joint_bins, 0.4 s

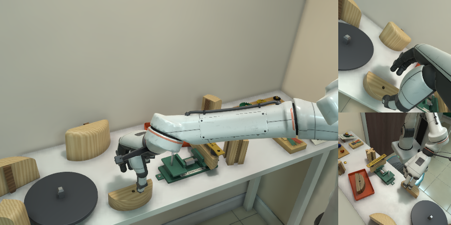R joints -75 5 103 -55 63 54, 303 528 912, 2 0 -100, 93 37 2, 71, tips 21 20 177, 34 112 178, 9 113 178, -14 57 94, -31 56 85. Torso joints 319. Base. Camera -464 561 1681, 81 -13 -57, -11 -99 6

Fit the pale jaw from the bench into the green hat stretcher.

127 131 134 126 121 138 134 128 128 128 128 128 128 128 128 128 128 128 128 128 128 128 128 128 128 128
